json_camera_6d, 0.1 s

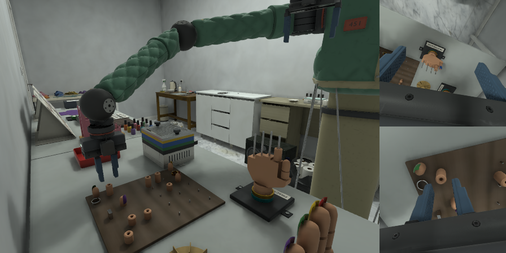R -241 143 593, 3 96 27, 79 -18 58, 30. L 353 -270 598, 2 96 27, 75 16 -64, 110. Base. Camera 1167, -2 -96 -27
{"right": {"position": [-0.241, 0.143, 0.593], "rotation": [-0.607, -0.195, 0.770, 0.794, -0.181, 0.580], "gripper": 0.030}, "left": {"position": [0.353, -0.270, 0.598], "rotation": [0.664, -0.212, 0.717, 0.747, 0.163, -0.644], "gripper": 0.110}, "base": [0.000, 0.000, 0.000]}

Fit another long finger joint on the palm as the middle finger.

{"right": {"position": [-0.243, 0.156, 0.596], "rotation": [-0.607, -0.200, 0.769, 0.795, -0.175, 0.581], "gripper": 0.030}, "left": {"position": [0.353, -0.270, 0.598], "rotation": [0.664, -0.213, 0.717, 0.747, 0.162, -0.644], "gripper": 0.110}, "base": [0.000, 0.000, 0.000]}
